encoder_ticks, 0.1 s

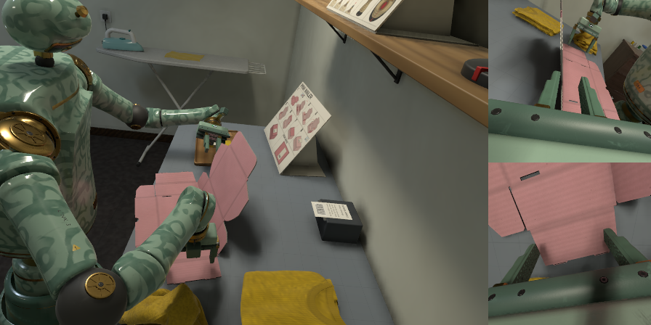R joints 64 60 -72 121 102 -92 -4, 405 -219 38, 0 21 -98, 100 -1 0, 100. L joints 45 35 -23 73 155 -111 -32, 516 187 136, -13 -97 -22, -97 7 23, 30. Torso joints 283. Base. Camera 324 -845 695, 25 83 -49, 97 -23 11
2780,2727,1229,3429,3212,1000,2007,100,2559,2442,1791,2882,3809,784,1686,30,283,0,0,2048

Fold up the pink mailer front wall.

2780,2727,1229,3429,3212,1000,2007,100,2570,2457,1789,2861,3837,758,1689,30,282,0,0,2048
